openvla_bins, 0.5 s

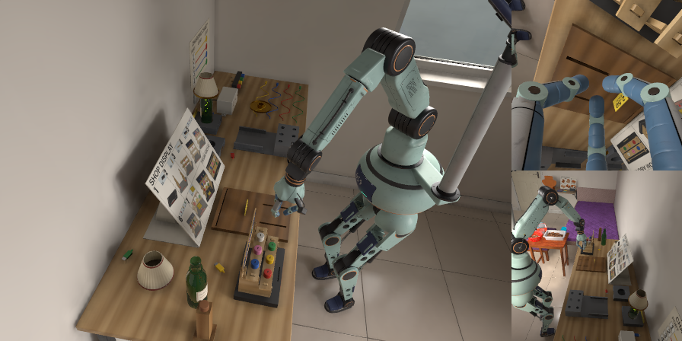R 81 130 1135, -21 68 70, -96 -28 -2, 18, tips 0 -18 145, 14 8 145, -14 8 145. Base. Camera 971, 9 -75 -66

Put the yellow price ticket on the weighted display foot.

73 113 178 114 132 120 40 128 127 129 131 130 130 125 130 130 128 128 128
